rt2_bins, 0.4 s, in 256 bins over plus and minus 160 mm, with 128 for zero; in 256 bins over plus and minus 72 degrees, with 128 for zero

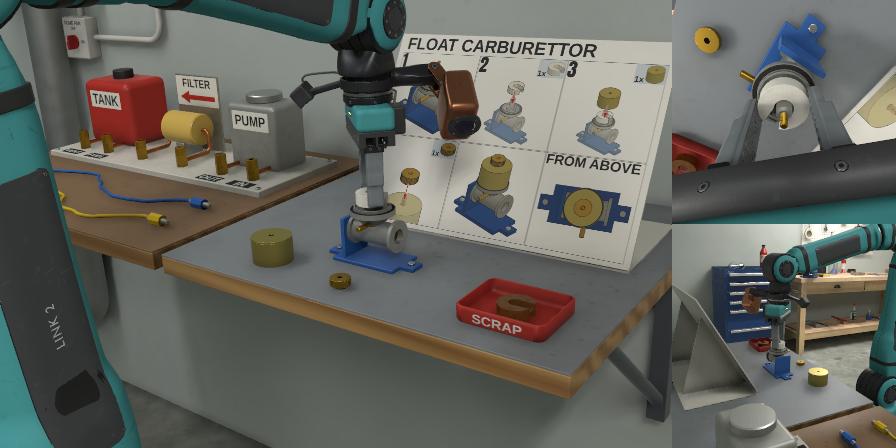R 524 92 899, 0 0 -100, 57 82 0, 43. Camera -188 -653 1231, 62 71 -34, 74 -67 -6

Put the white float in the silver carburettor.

0 128 128 128 128 128 128 170
